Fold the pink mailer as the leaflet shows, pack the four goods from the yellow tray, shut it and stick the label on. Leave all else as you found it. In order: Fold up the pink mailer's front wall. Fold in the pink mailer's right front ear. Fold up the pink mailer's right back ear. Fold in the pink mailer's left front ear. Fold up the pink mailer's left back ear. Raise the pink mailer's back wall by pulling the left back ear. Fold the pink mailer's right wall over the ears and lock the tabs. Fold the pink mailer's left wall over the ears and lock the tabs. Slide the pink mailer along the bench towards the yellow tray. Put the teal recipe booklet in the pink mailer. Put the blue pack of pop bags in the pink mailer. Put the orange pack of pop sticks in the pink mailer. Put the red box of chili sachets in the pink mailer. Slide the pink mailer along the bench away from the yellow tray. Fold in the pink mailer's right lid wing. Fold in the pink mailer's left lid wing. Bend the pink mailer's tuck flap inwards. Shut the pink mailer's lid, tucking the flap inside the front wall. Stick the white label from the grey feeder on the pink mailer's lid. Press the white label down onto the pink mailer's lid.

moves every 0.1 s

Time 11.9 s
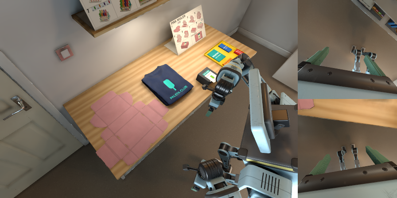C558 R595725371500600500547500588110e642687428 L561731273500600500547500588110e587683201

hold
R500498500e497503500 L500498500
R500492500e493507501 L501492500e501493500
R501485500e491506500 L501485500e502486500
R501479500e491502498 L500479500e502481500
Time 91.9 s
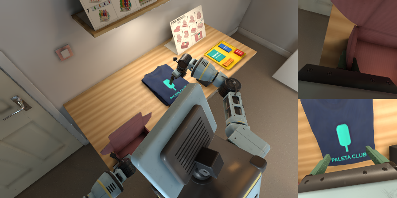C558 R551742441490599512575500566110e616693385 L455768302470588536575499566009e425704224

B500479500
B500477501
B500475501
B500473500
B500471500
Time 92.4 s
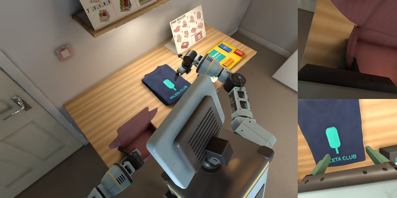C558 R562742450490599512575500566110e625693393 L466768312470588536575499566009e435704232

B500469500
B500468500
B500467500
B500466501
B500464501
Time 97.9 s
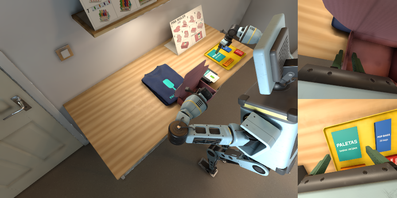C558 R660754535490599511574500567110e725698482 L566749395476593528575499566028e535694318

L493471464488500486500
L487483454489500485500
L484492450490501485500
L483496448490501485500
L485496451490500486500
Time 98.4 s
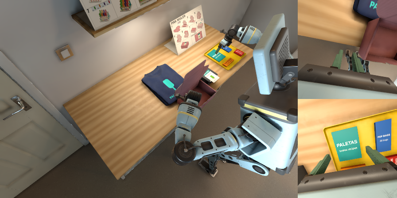C558 R660754535490599511574500567110e725698482 L559742370502599510574492566028e538690293

L491497470494500492500
L497499489497500497500
L500501499
hold
L500501500500500500500
L500500500
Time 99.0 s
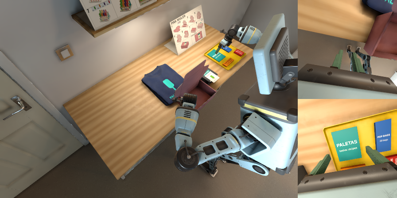C558 R660754535490599511574500567110e725698482 L557742365507600506574491567028e540690286

R500499500
hold
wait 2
R498516505496501504500
R496532509492501507500
R497536507494500506500
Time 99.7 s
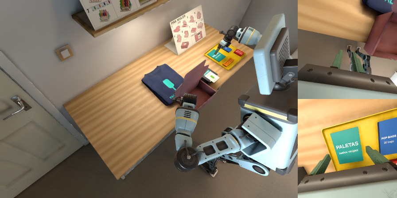C558 R659761537485599505574508566110e723701482 L557741365507600506574491567028e540690286

R499527502
R500516499
R499508499
R497503498e499498500
R495502496501500499500e499496501
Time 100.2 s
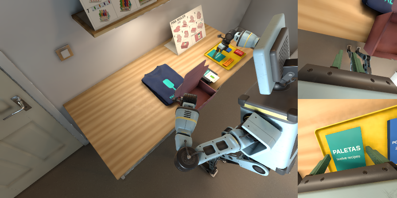C558 R658769537483598503574510566110e721705481 L557741365507600506574491567028e540690286

R496504497504500496500
R499507498507500492500
R499505499
R499502500502500498500
hold
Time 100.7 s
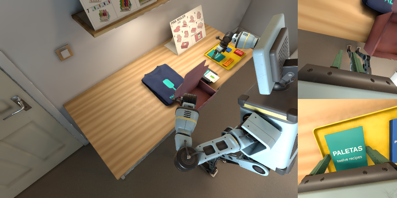C558 R657771536491599510574500567110e720704482 L557741365507600506574491567028e540690286

R500500500500500500485
hold
hold
hold
hold
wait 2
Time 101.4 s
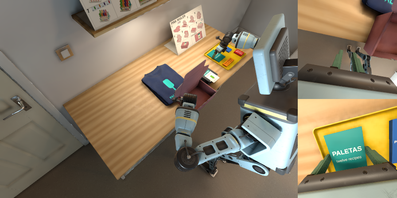C558 R657771536491599511574500567104e720704482 L557741365507600506574491567028e540690286

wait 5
R501501500
hold
hold
hold
R499474498
R496448493
R486442480
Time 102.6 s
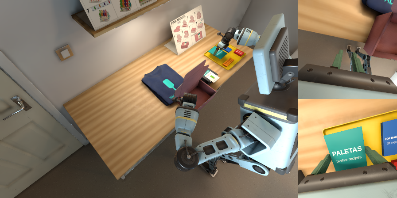C558 R656758534491599511575500567104e722700482 L557741365507600506574491567028e540690286

R477453465e499481502
R473463455e498485501
R475471449e497489501
R482484442e502494500
R490494437e507499499
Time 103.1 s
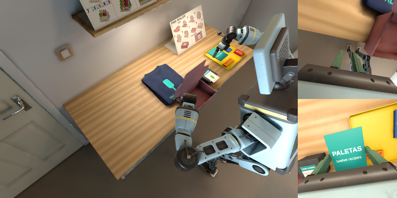C558 R645743511491599511575499567104e723693482 L557741365507600506574491567028e540690286

R494499435e506500499
R495501435
R495502434
R495502433
R495502434e481499502
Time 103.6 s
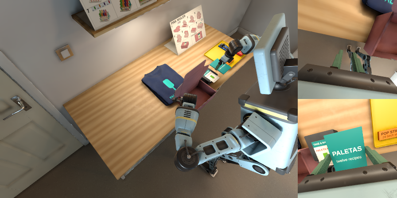C558 R641743472490599511575500567104e723694482 L557741365507600506574491567028e540690286

R492502435
R480502440
R466501445
R455502452e434500493
R450502458e433499486
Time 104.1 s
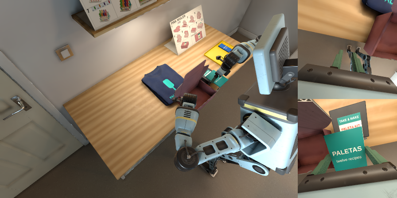C558 R625744443491599511575499567104e697694481 L557741365507600506574491567028e540690286

R449502459e434500480
R449502459e439501476
R448501460e442501471
R451501463e449500469
R470502476
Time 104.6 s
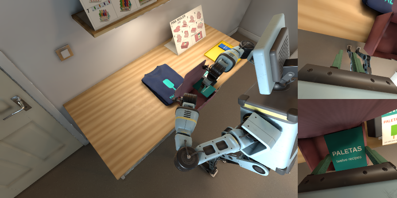C558 R599745423491599511575499567104e664694468 L557741365507600506574491567028e540690286

R490500492
hold
R500500501499499500500
hold
hold
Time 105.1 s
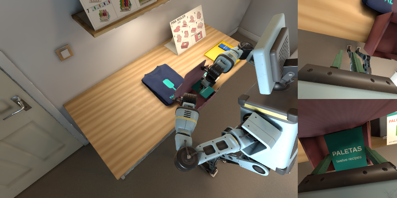C558 R598745422491599510574500567104e662694466 L557741365507600506574491567028e540690286

R500522501
R499545502500501500500 L500500500
R499556502
R499552501e502525497
R500537500
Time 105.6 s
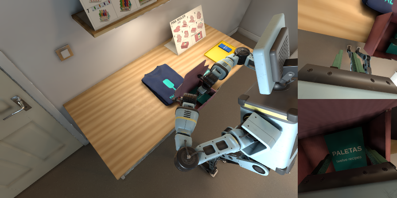C558 R597768423491599510575500567104e662706465 L557742365507600506574491567028e540690286

R501520500500500500510
R500508500
hold
hold
hold
R500472500
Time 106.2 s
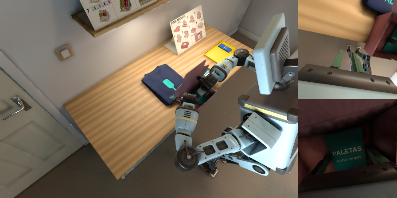C558 R597771423491599510575500567110e662709464 L557741365507600506574491567028e540690286

R501445501
R505436503e503464508
R514443508501500500500e510466511
R530463519502500501500e528479521
R546485530502500502500e546492528
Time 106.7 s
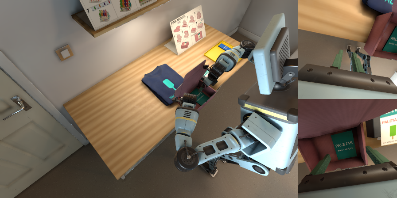C558 R604744427490599512575500567110e668694470 L557742365507600506574491567028e540690286

R554497535502500502500e559498530
R555499536503500502500e564499526
R554501537503500502500e569500521
R552501539503500502500e571500514
R543500547503500502500e570500507
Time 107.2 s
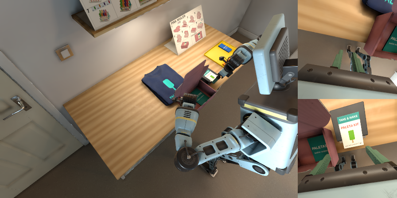C558 R633743446485598516574500567110e703693482 L557741365507600506574491567028e540690286

R534500555503500502500e567500501
R528501559503500502500e561499496
R525500560503500502500
R524499560503500502500
R524499560503501502500
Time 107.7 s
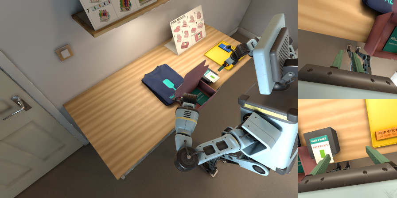C558 R649743477481596521574500567110e735693480 L557741365507600506574491567028e540690286

R524500561503501502500
R524499561503500502500
R524499561503500502500e522497491
R524499560503500503500e515498493
R524499560503500503500e511498495
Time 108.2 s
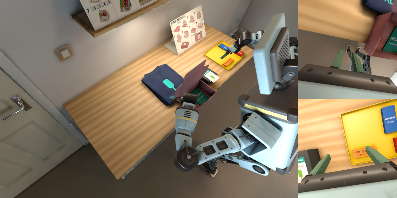C558 R661742507477594525574500567110e748693475 L557741365507600506574491567028e540690286

R524500560503500502500
R524499561503500502500
R524502559503500503471
R526510556504501503500
R529519553504501502500
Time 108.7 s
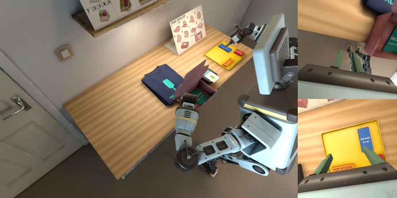C558 R676744542472591530574500567089e749694475 L557741365507600506574491567028e540691286

R530526550503500502500
R528528545503500503500
R518519527e492505503
hold
R499500500
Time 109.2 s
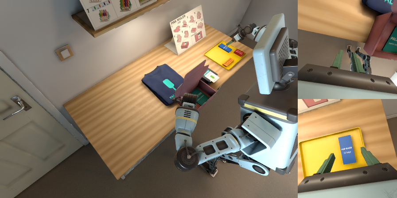C558 R688754560469589533574500567081e744697476 L557741365507600506574491567028e540690286

hold
R498503501
R494514504
R491526506
R493534505
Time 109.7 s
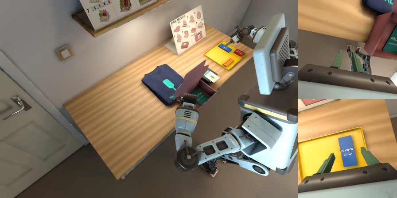C558 R686758561470589534574500567081e741700477 L557741365507600506574491567028e540690286

R497533503
R499524501
R499514500
R500506500
hold
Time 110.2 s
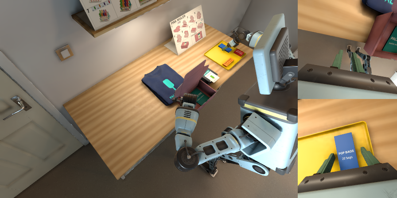C558 R685771562470589534575500567081e737705478 L557741365507600506574491567028e540690286

hold
R500501500500500500464
hold
hold
hold
hold
